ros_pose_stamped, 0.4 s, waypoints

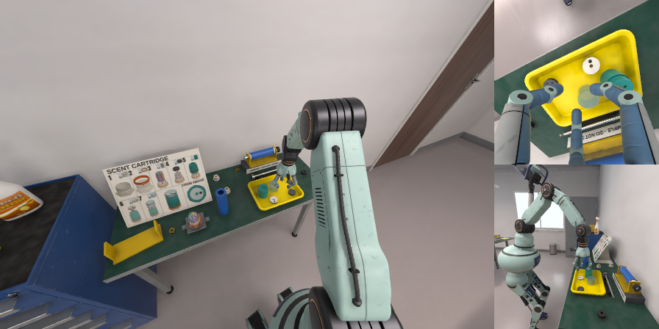R 451 -263 117, 0 1 -100, 88 48 0, 47, tips 0 -32 146, 27 16 146, -27 16 147. Base. Camera 46 170 776, 64 -35 -68, -48 -88 0
pose: {position: {x: 0.4511, y: -0.2629, z: 0.1173}, orientation: {x: -0.509, y: -0.861, z: -0.003, w: 0.002}}
gripper: {position: 0.0473}
thumb: {thumb_x: 0.0000, thumb_y: -0.0317, thumb_z: 0.1462}
index: {index_x: 0.0274, index_y: 0.0156, index_z: 0.1462}
middle: {middle_x: -0.0274, middle_y: 0.0158, middle_z: 0.1466}
base: {forward: 0.0000, left: 0.0000, turn_left: 0.000}

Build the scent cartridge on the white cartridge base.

pose: {position: {x: 0.4399, y: -0.3365, z: 0.0718}, orientation: {x: -0.514, y: -0.858, z: 0.003, w: -0.001}}
gripper: {position: 0.0474}
index: {index_x: 0.0278, index_y: 0.0157, index_z: 0.1462}
middle: {middle_x: -0.0273, middle_y: 0.0156, middle_z: 0.1471}
base: {forward: -0.0002, left: 0.0001, turn_left: 0.000}
